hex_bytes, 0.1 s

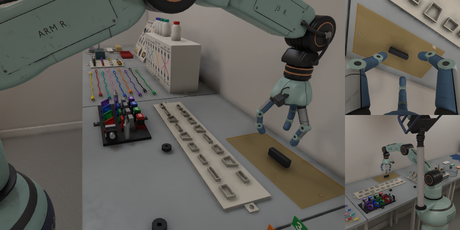R 299 298 533, -1 100 0, -30 0 96, 76, tips 0 -46 147, 40 23 146, -40 23 146. Base. Camera 393, 1 43 90, 100 -3 0

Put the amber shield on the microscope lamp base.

7D77D28827F47FD7DD74F800800800800800800800800800800800800
